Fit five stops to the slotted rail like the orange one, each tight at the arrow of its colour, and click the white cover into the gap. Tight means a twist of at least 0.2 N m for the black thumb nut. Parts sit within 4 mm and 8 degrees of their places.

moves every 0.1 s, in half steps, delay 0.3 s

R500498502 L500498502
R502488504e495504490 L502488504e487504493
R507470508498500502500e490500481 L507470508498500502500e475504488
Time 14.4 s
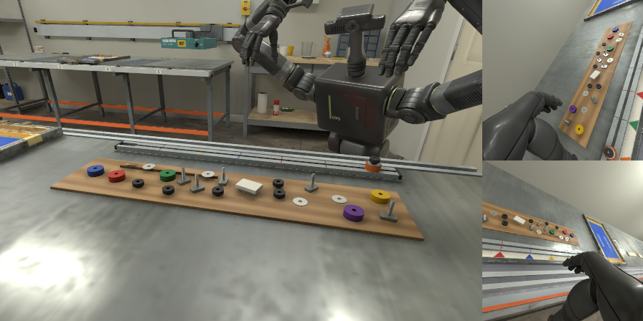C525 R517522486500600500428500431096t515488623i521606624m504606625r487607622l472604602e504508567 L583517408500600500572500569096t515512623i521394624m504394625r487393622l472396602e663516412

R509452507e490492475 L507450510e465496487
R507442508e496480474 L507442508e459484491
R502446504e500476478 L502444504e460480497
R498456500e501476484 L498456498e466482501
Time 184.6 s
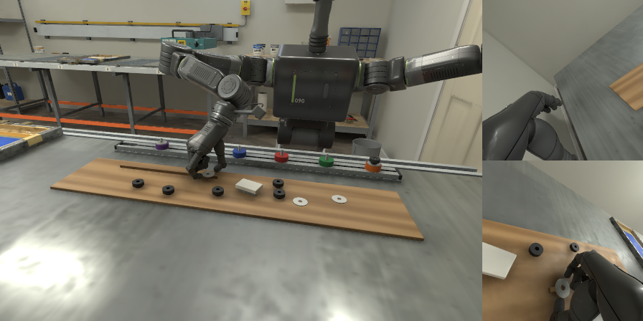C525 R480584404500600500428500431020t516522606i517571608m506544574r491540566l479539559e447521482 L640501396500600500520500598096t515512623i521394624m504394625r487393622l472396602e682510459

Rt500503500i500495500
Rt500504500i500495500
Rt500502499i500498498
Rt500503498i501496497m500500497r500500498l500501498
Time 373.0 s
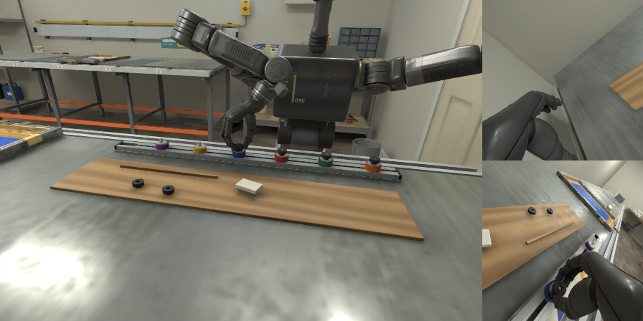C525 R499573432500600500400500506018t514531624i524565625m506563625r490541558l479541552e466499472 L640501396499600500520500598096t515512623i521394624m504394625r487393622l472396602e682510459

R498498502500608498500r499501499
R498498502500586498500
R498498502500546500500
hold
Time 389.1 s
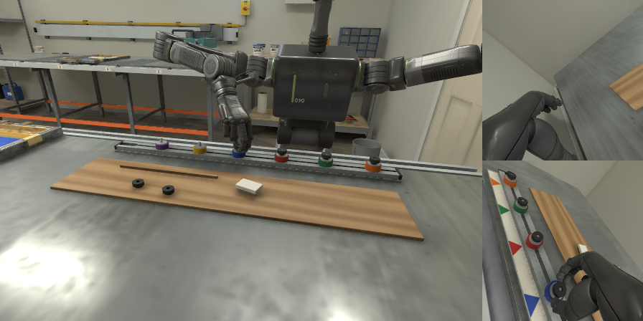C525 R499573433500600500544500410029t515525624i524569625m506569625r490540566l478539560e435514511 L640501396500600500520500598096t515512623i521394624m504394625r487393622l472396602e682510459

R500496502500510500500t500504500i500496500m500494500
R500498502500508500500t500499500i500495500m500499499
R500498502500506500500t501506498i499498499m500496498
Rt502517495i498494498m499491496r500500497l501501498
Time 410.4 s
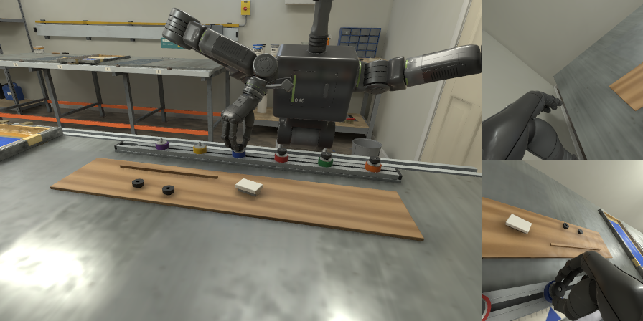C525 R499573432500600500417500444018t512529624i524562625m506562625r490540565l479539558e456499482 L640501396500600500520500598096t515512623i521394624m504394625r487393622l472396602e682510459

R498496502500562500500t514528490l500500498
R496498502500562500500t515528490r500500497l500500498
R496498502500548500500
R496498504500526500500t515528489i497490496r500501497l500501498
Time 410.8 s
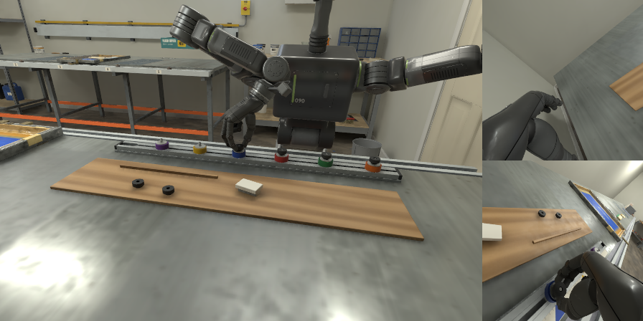C525 R499573432500600500401500484015t507531623i525560625m506562625r490540562l479539555e463499475 L640501396500600500520500598096t515512623i521394624m504394625r487393622l472396602e682510459

hold
Rt517528489m499484492r500501498l500501498
hold
Rt514522493i497493497m499487494r500501499
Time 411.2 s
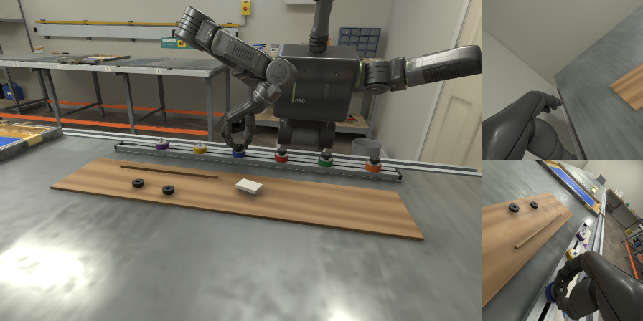C525 R499573432500600500401500511015t507531624i525559624m507563625r490540559l478540553e465500473 L640502396500600500520500598096t515512623i521394624m504394625r487393622l472396602e682510459

R496496506t505507498i499497499m499495498r500500501
Rt500499500i500501500m499500500l500500501
R496494506t500499500m500501500
Rt501499500i500502500m500502500
R498492504t500499500i500502500m500503500
R498488500t501495500i500506500m500506500r500500501l500499501
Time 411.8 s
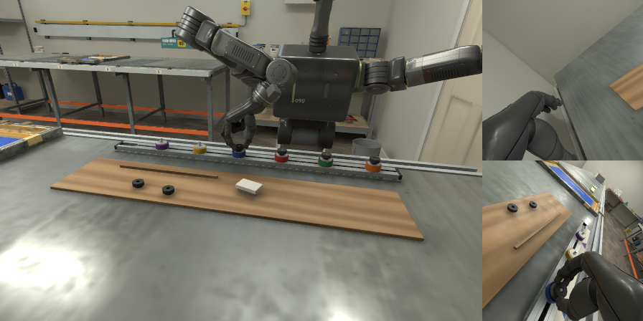C525 R499573432500600500401500511019t507528624i526561625m506564625r490541558l478541552e465499473 L640501396500600500520500598096t515512623i521394624m504394625r487393622l472396602e682510459

R498470498t505489500i499513500m500510500r500500502l501498503e507472512
R494454494500496500500t506487500i499515500m500512500e513456519
R480452479500484500500m500508500r500500502l501498503e504464524
R465466461500472500500t503496501i499505501r500500502l500500502e488488521
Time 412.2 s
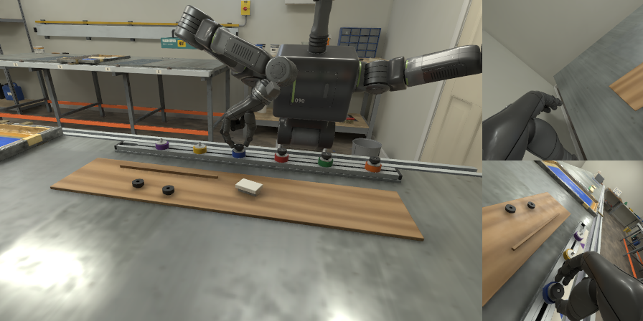C525 R499570432500600500401500511030t509523624i525567625m507571625r490541559l478540554e466497474 L640502396499600500520500598096t515512623i521394624m504394625r487393622l472396602e682510459

R452484448500466500500r500500502l500500502
R450492444500464500500i499501500r500500502
R450498444500462500500t501501500r500500502l501500502
R450498444498462500500r500500502
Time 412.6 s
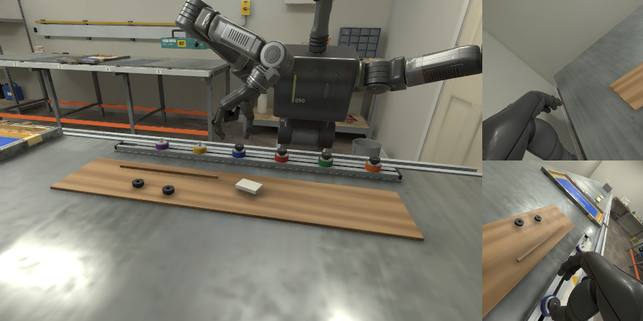C525 R493563425500600500400500495049t514514625i524578626m507579625r490541562l478538557e464493478 L640501396499600500520500598096t515512623i521394624m504394625r487393622l472396602e682510459

R450500444498462500500r500500502
R450498444498462500500r500500502l500501501
R452498444498462500500
R449500442498462500500
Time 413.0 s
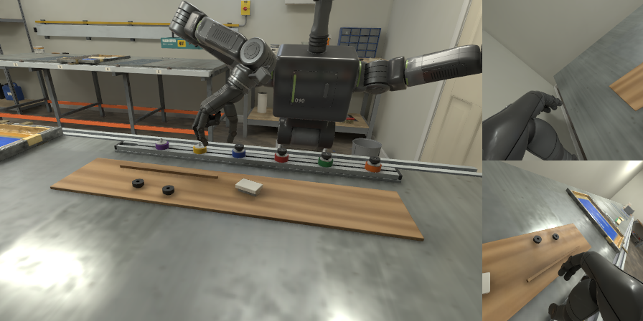C525 R483563413500600501405500469048t515515625i524579625m507579625r490541564l479538559e459497481 L640501396499600500520500598096t515512623i521394624m504394625r487393622l472396602e682510459

R449500442498462500500
R449498442498462500500
R452498444498462500500
R452500444498462500500
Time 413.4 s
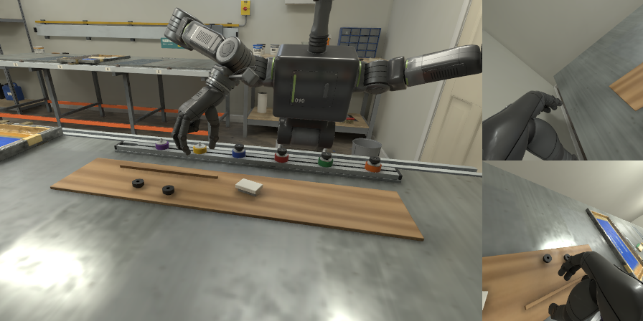C525 R473563400500600501417500445048t515515625i524579625m507579625r490541566l479539559e455501483 L640501396499600500520500598096t515512623i521394624m504394625r487393622l472396602e682510459

R456508449498464500500
R460518455498468498500
R476528472498480498500
R489532487
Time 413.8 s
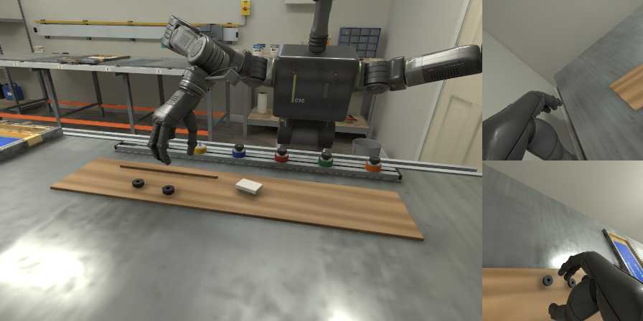C525 R463564389499600501434500425048t515515625i524579625m507579625r490541566l479539559e452506482 L640501396500600500520500598096t515512623i521394624m504394625r487393622l472396602e682510459

R498520498498498500500
hold
hold
hold
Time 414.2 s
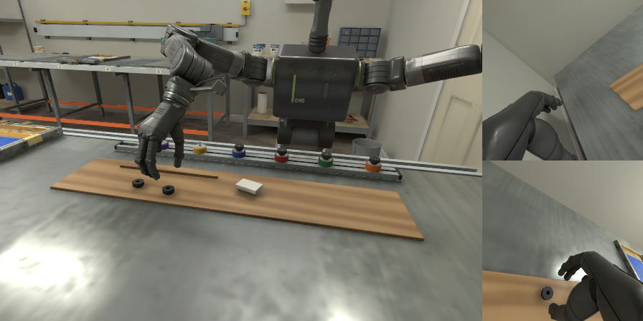C525 R460570385500600500441500419048t515515625i524579625m507579625r490541566l479539559e451510481 L640501396500600500520500598096t515512623i521394624m504394625r487393622l472396602e682510459

hold
hold
R502498500
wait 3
R498514504t500503500i500498500m500497500
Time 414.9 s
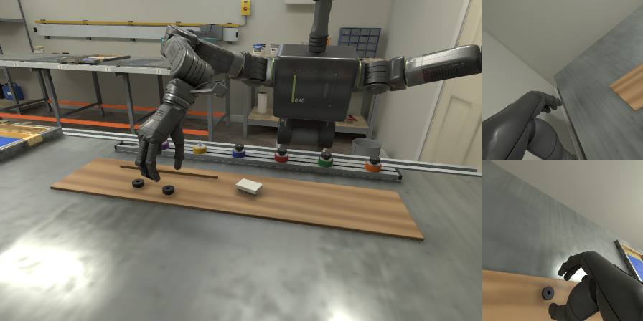C525 R460570384500600500441500419048t515515625i524579625m507579625r490541566l479539559e452510481 L640501396500600500520500598096t515512623i521394624m504394625r487393622l472396602e682510459

R500530504t500505500i500495500m500495500
R500540502t500505500m500495500
R500538502t500505500i500496500m500495500
R498534502t500504500i500496500m500495500
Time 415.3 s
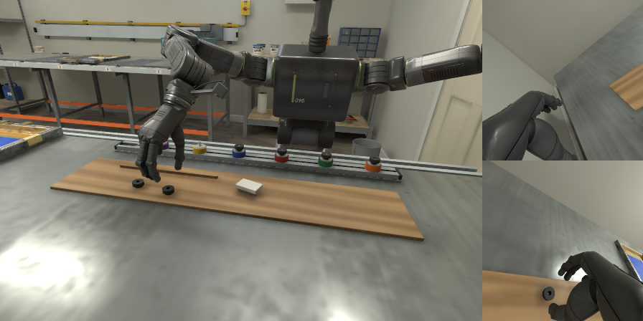C525 R460572385500600500441500419046t515516625i524578625m507577625r490541566l479539559e451512480 L640501396500600500520500598096t515512623i521394624m504394625r487393622l472396602e682510459

R498528502t500505500i500496500m500495500
R500514502t500505500i500496500m500495500
R500504502t500505500i500496501m500495500
Rt500505500i500496501m500495500
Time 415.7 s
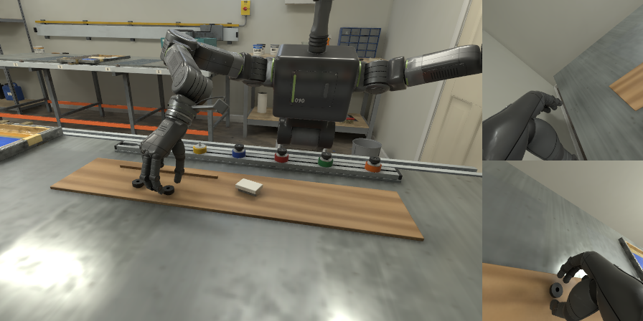C525 R460579385500600500441500419034t515522625i524572625m507571625r490541566l479539559e451515479 L640501396500600500520500598096t515512623i521394624m504394625r487393622l472396602e682510459

Rt500505500i500495500m500495500
Rt500505500i500493500m500494500
Rt500500499i500493499m500500499
Rt500503499i500498499m500498499
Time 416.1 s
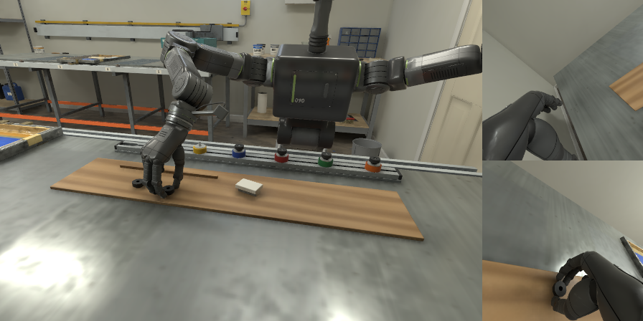C525 R460581385500600500441500419023t515528625i524567626m507565626r490541566l479539559e451515479 L640501396500600500520500598096t515512623i521394624m504394625r487393622l472396602e682510459

Rt500508498i500498499m500497498
Rt501514497i499498499m500494499r500500497l500500498
Rt501512497
Rt501510498i499496499l501500497
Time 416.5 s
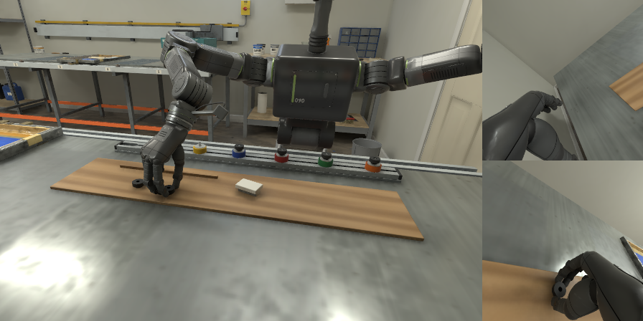C525 R460581385500600500441500419021t515527625i524563625m507564625r490541566l479539559e451515479 L640501396500600500520500598096t515512623i521394624m504394625r487393622l472396602e682510459

R500484502i499495499m499494498r500500497
R500458502l501501498
R500430504500498500500t500510497r500500497l500500498
R501416510500496500500r500500497l500500498e501466514
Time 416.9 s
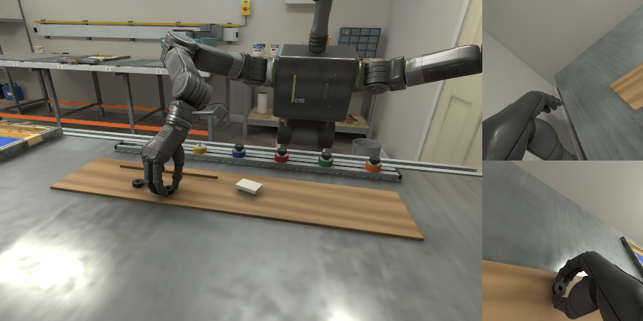C525 R460581385500600500441500419019t515529625i524564626m507563626r490541563l479539557e451515479 L640501396500600500520500598096t515512623i521394624m504394625r487393622l472396602e682510459

R504426532500488500500t500511497i500495498l500500498e487470535
R507452566500476500500r500501497l500501498e463482565
R509482592500464500500l500501498e446500586
R512490599500460500500t501512497i499494499m500494497l500501498
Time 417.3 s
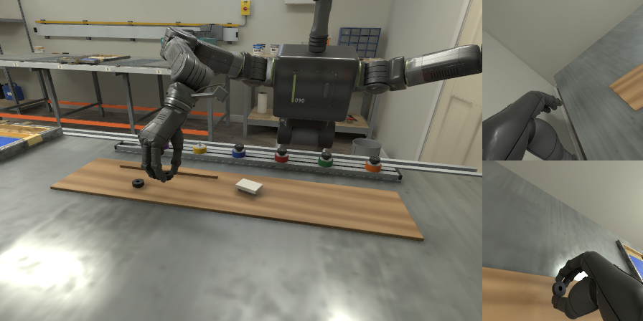C525 R460567386500600500443500418019t515529624i523564626m506563626r490541559l479540554e450509484 L640501396500600500520500598096t515512623i521394624m504394625r487393622l472396602e682509459

R514494603500460500500t501513497m500493497r499501498
R514500603502458498500l500501499
R514500601502458498500i499494498r499501499
R514498601500458500500
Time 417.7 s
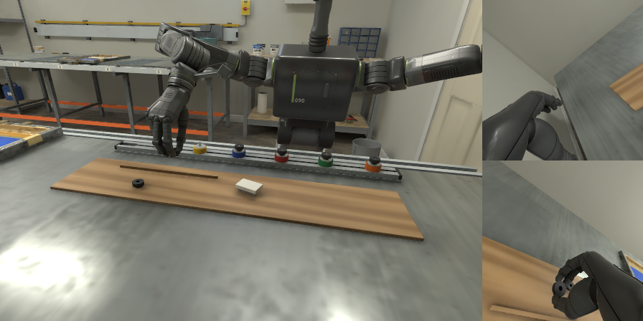C525 R462563404499600500464499407019t515529624i524564625m506563626r490542557l479541552e439510503 L640501396500600500520500598096t515512623i521394624m504394625r487393622l472396602e682509459

R514500599500460500500
R511502593502464500500
R510512575502470498500
R506520548502482498500
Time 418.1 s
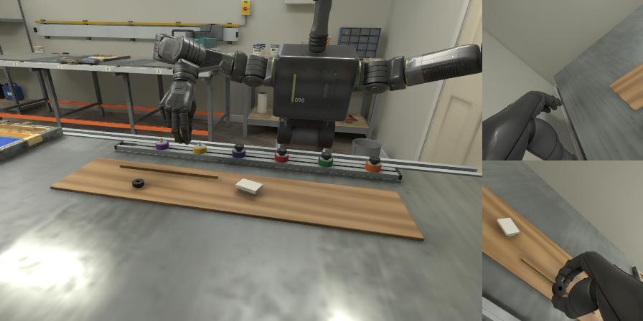C525 R465563424499600499492499400018t515529625i524564625m506563626r490542556l478542551e432520522 L640501396500600500520500598096t515512623i521394624m504394625r487393622l472396602e682509459

R504522522502490500500
hold
hold
R500498502
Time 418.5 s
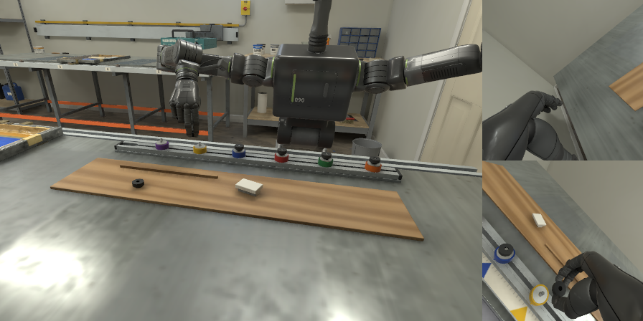C525 R467566437500600500509500400018t515529625i524564625m506563626r490542556l478542551e431527532 L640501396500600500520500598096t515512623i521394624m504394625r487393622l472396602e682509459

hold
hold
R504500504
R508502505
R511504507
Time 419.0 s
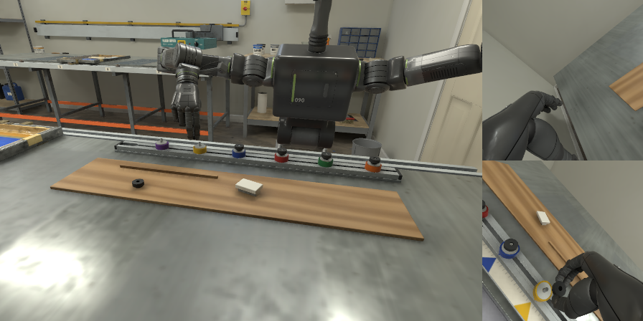C525 R467567437500600500511500401018t515529625i524564625m506563626r490542556l478542551e431527532 L640501396500600500520500598096t515512623i521394624m504394625r487393622l472396602e682509459

R510504505
R510504505
R508506505
R506508504
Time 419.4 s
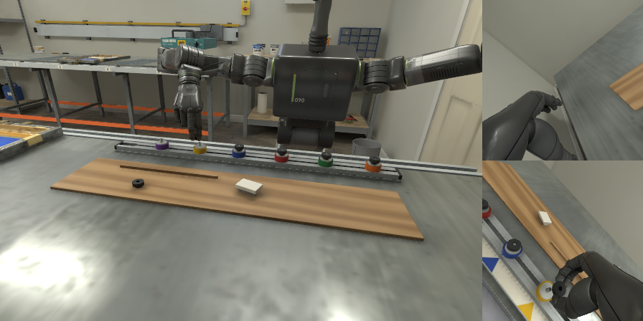C525 R469568438500600500511500401018t515529625i524564625m506563626r490542556l478542551e431527532 L640501396500600500520500598096t515512623i521394624m504394625r487393622l472396602e682509459

R504510504
R502510502
R500510502
R500510502
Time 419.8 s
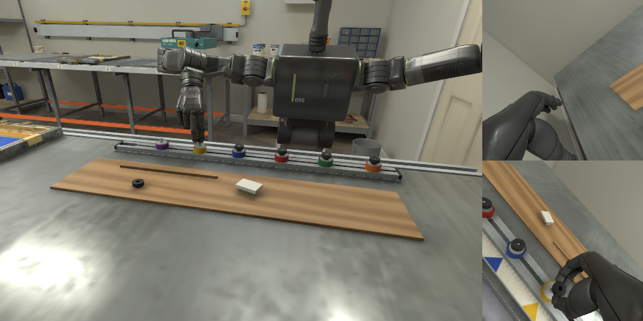C525 R470570438500600500511500401018t515529625i524564625m506563626r490542556l478542551e431528532 L640501396500600500520500598096t515512623i521394624m504394625r487393622l472396602e682509459

R500508502
R502504502
hold
Rt500513496r500501500
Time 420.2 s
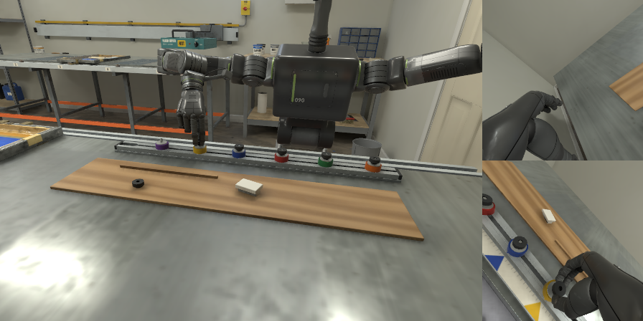C525 R470573438500600500511500401018t515529625i524564625m506563626r490542556l478542551e431528532 L640501396500600500520500598096t515512623i521394624m504394625r487393622l472396602e682509459

hold
R500500502500502500500t500514496i499493498
R500498502498514498500t500515496i499492498m500493497
R500498502498530498500
R500500502500552500500e505480482
R500500502502572500500t502515496
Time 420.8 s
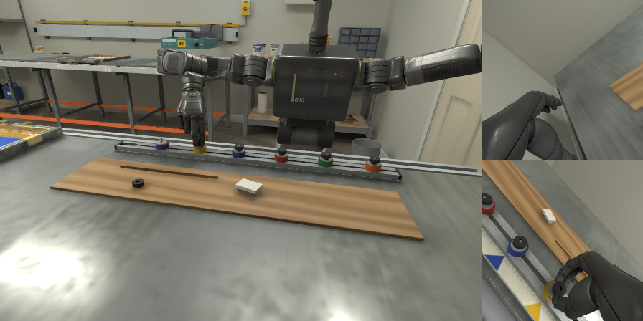C525 R470573438500600500509500400018t515530624i524564625m506563626r490543556l478542551e431528532 L640501396500600500520500598096t515512623i521394624m504394625r487393622l472396602e682509459

R500498502502586500500
R502500502500590500500
R502500502500590502500e521444412
R502500504500590500500
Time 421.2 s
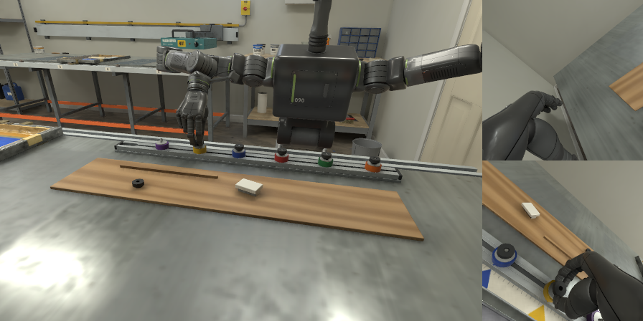C525 R470573438501600500470500405018t513530624i524563625m507563625r490543556l478542551e431523525 L640501396500600500520500598096t515512623i521394624m504394625r487393622l472396602e682510459

R502498502500590500500t503515496m499492497
R502500502502588500500e539464409
R502500502502590500500
R500500502502590500500
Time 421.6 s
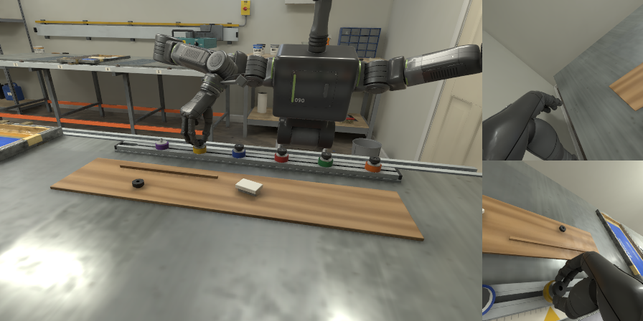C525 R470573439500600499424500435018t514530624i524563625m507563625r490543556l478542551e435515513 L640501396500600500520500598096t515512623i521394624m504394625r487393622l472396602e682509459

R500500502500590500500e539480435
R502500502500588500500e540470447
R502498502500590500500
R500500500500588498500e529494460
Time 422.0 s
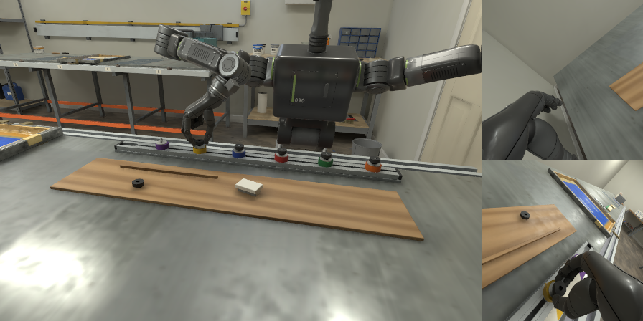C525 R470573438500600500400500501018t514530624i524563625m506563625r490543556l478542551e444509493 L640501396500600500520500598096t515512623i521394624m504394625r487393622l472396602e682510459

R498500500500588498500
R500500500500590498500
R500500502500590500500t503515495i498492497
R500498502500586500500
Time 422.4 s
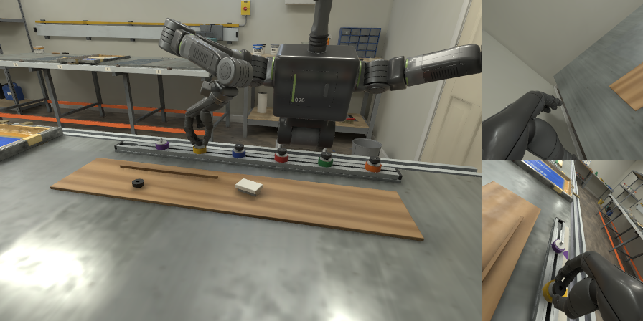C525 R471573438500600500415500553018t514530624i524563625m506563625r490543556l478542551e449506486 L640502396500600500520500598096t515512623i521394624m504394625r487393622l472396602e682509459

R498498502500560500500e502508494
R498498500500526498500
hold
hold
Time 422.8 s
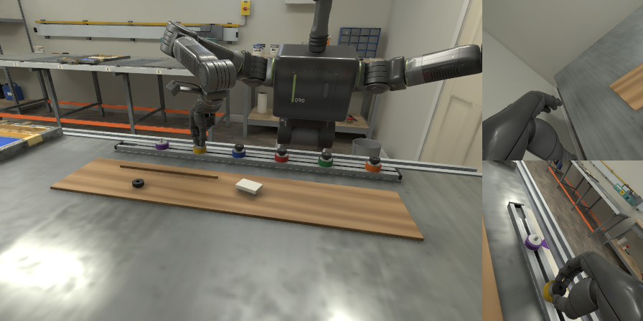C525 R471573438500600500468500595018t515530624i524564625m506562625r490543556l478542551e451509482 L640501396500600500520500598096t515512623i521394624m504394625r487393622l472396602e682510459

hold
R500498502500496500500t501509498i499495499m500496499
R500498502500492500500t500502500i500499500m500499500
R498498502498490500500t500499500i500501500m500501500
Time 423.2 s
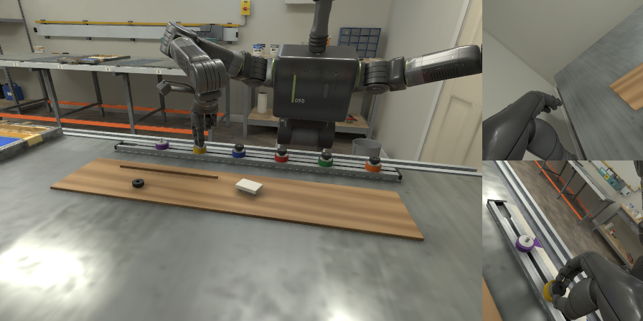C525 R471573438500600500473500596018t515530624i523564625m506562625r490543556l478542551e451509482 L640501396499600500520500598096t515512623i521394624m504394625r487393622l472396602e682510459

R498498502498484500500t500499500i500501500m500502500
R498500502500452500500t500498500i500502500m500502500
R500500502500416500500t500498500i500503500m500503500e500488506
R500498502500396500500t500496500i500504500m500504500
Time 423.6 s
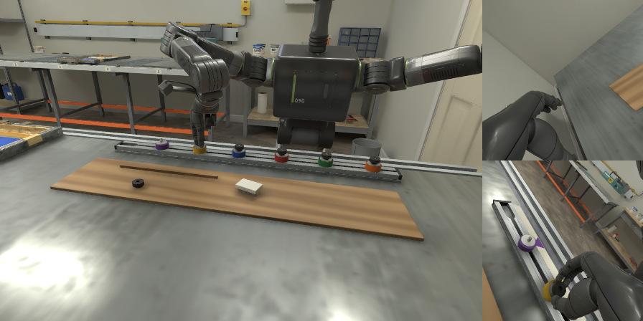C525 R470573438500600500466501594022t515527625i524565625m506564626r490543556l478542551e451509483 L640501396500600500520500598096t515512623i521394624m504394625r487393622l472396602e682510459

R500496502498394502500t500497500
R500498502498394500500i500501500m500503500r500499501l500500501e479492538
R500498502500394500500r500498503l500498504
R498498502500394500500r500499503l500499503
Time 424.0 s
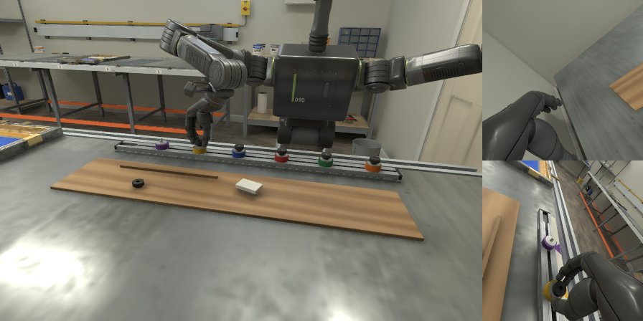C525 R471573438500600500416500554029t515524625i524569625m506568626r490543556l478542551e449507486 L640501396500600500520500598096t515512623i521394624m504394625r487393622l472396602e682509459

R498498502500392500500r500499506l501498505e459512573
R498498504500394500500r500499505l501500503
R500498504498392500500i500501500r500500504l500500503
R500498502498394500500r500500502l500500502
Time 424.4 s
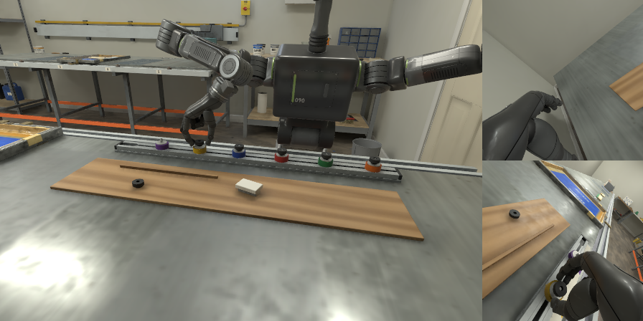C525 R470573438501600500402501481030t515524625i524569625m506569626r490541560l478540555e442507498 L640501396499600500520500598096t515512623i521394624m504394625r487393622l472396602e682509459

R498498502498392500500r500500502
R498498502500394500500
R498500502500398500500l501500501
R498498502498404500500r500499501
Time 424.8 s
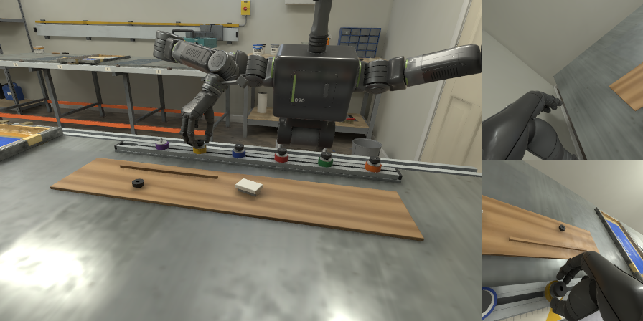C525 R471573438500600500442500419031t515524625i524570625m506569626r490541564l478540558e433517519 L640501396499600500520500598096t515512623i521394624m504394625r487393622l472396602e682509459

R498498502498406498500
R498498502498428498500r500500501
R498498500500464498500
R500498500500490498500
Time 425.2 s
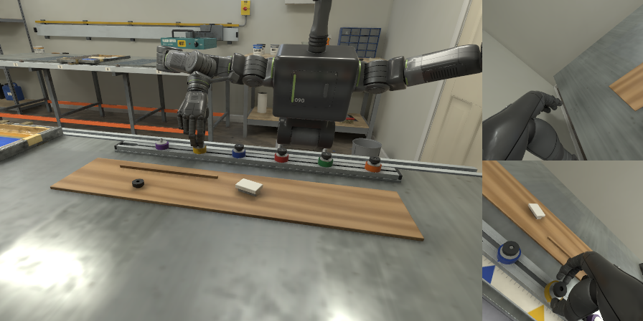C525 R471573438499600500508500400031t515524625i524570625m506569626r490540566l479540559e431527532 L640501396500600500520500598096t515512623i521394624m504394625r487393622l472396602e682510459

hold
hold
R500498502500504500500t500504500i500497500m500497500
R498498502500508500500t500506500i500495500m500494500
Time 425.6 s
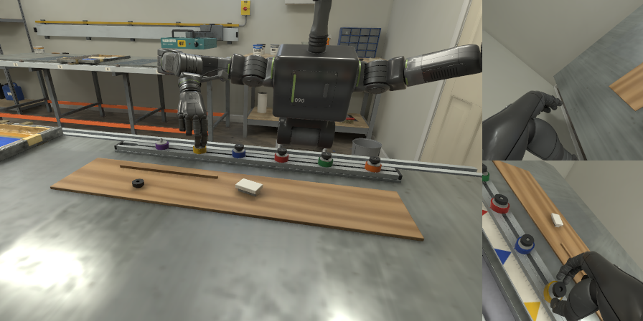C525 R470573438500600499524499403031t515524625i524570625m506569626r490540566l479540559e431528533 L640501396500600500520500598096t515512623i521394624m504394625r487393622l472396602e682510459

R500498502500510500500i500495500
R500498502500510500500t500505500i500495500m500494500
R500498502500514500500t500500499i500495500m500499500
R500498502500522500500t500501499i500499500m500498499
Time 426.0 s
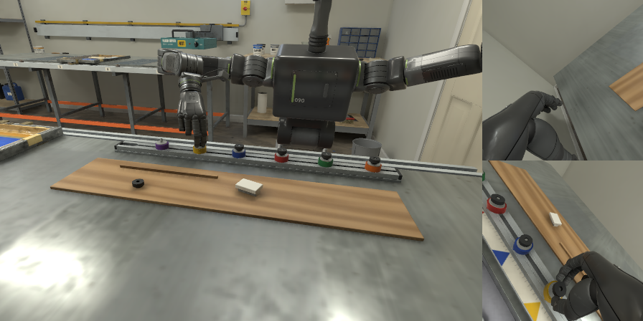C525 R470573438500600499520499402022t515528625i524566625m506565626r490540566l479540559e431528533 L640501396500600500520500598096t515512623i521394624m504394625r487393622l472396602e682510459

R500500502502548500500t500507498i500498499m500496498r500500499
R502500502502574500500t501514497i499496499m500494498r500500497l500500498
R502498502500592500500t502515496i499495498m500493497
R502498502500602500500t502515496i499494498m500492497r500500497l501500497
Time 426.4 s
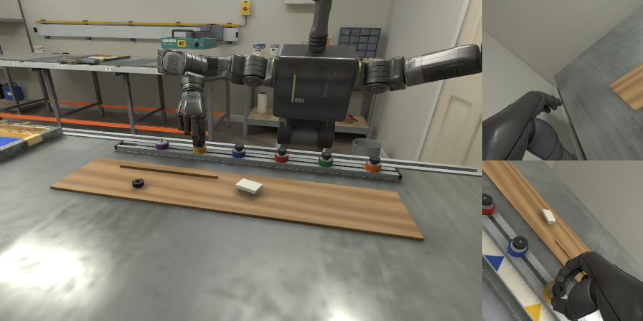C525 R470573438500600500501500400021t515528624i524564626m506564626r490540566l479540559e431528532 L640501396500600500520500598096t515512623i521394624m504394625r487393622l472396602e682510459

R500498500500606500500r500500497
R500498500500606500500l501501498
R500498502500606500500r500500497l500500498e540440395
R500498502500608500500
